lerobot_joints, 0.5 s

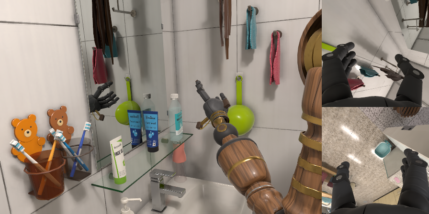R joints 8 107 91 -73 98 91, 424 -602 287, 0 0 -100, 0 100 0, 126, tips 0 -75 145, 23 74 147, 0 74 147, -23 74 147. L joints -3 13 117 -47 6 -72, 613 242 221, 87 -20 45, -16 75 64, 98, tips 0 59 145, 23 -57 147, 0 -57 147, -23 -57 147. Torso joints 929. Camera -292 684 390, 94 -26 -21, -28 -96 -7
{"right_j1.pos": 8.1, "right_j2.pos": 106.8, "right_j3.pos": 91.5, "right_j4.pos": -73.1, "right_j5.pos": 97.7, "right_j6.pos": 91.4, "right_grip.pos": 100, "right_thumb_x.pos": 0.0, "right_thumb_y.pos": -75.3, "right_thumb_z.pos": 145.1, "right_index_x.pos": 23.0, "right_index_y.pos": 73.6, "right_index_z.pos": 146.7, "right_middle_x.pos": 0.0, "right_middle_y.pos": 73.6, "right_middle_z.pos": 146.7, "right_ring_x.pos": -23.0, "right_ring_y.pos": 73.6, "right_ring_z.pos": 146.7, "left_j1.pos": -2.7, "left_j2.pos": 12.9, "left_j3.pos": 116.9, "left_j4.pos": -46.9, "left_j5.pos": 6.4, "left_j6.pos": -71.9, "left_grip.pos": 77, "left_thumb_x.pos": 0.0, "left_thumb_y.pos": 58.7, "left_thumb_z.pos": 144.8, "left_index_x.pos": 23.0, "left_index_y.pos": -56.5, "left_index_z.pos": 147.0, "left_middle_x.pos": 0.0, "left_middle_y.pos": -56.6, "left_middle_z.pos": 147.0, "left_ring_x.pos": -23.0, "left_ring_y.pos": -56.6, "left_ring_z.pos": 147.0, "t1.pos": 928.9}

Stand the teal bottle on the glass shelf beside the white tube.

{"right_j1.pos": 8.2, "right_j2.pos": 106.7, "right_j3.pos": 91.4, "right_j4.pos": -73.1, "right_j5.pos": 97.8, "right_j6.pos": 91.4, "right_grip.pos": 100, "right_thumb_x.pos": 0.0, "right_thumb_y.pos": -75.3, "right_thumb_z.pos": 145.1, "right_index_x.pos": 23.0, "right_index_y.pos": 73.6, "right_index_z.pos": 146.8, "right_middle_x.pos": 0.0, "right_middle_y.pos": 73.6, "right_middle_z.pos": 146.8, "right_ring_x.pos": -23.0, "right_ring_y.pos": 73.6, "right_ring_z.pos": 146.8, "left_j1.pos": -3.2, "left_j2.pos": 10.1, "left_j3.pos": 117.7, "left_j4.pos": -45.4, "left_j5.pos": 4.3, "left_j6.pos": -73.1, "left_grip.pos": 78, "left_thumb_x.pos": 0.0, "left_thumb_y.pos": 59.5, "left_thumb_z.pos": 145.1, "left_index_x.pos": 23.0, "left_index_y.pos": -56.9, "left_index_z.pos": 147.0, "left_middle_x.pos": 0.0, "left_middle_y.pos": -56.9, "left_middle_z.pos": 147.0, "left_ring_x.pos": -23.0, "left_ring_y.pos": -56.9, "left_ring_z.pos": 147.0, "t1.pos": 928.9}
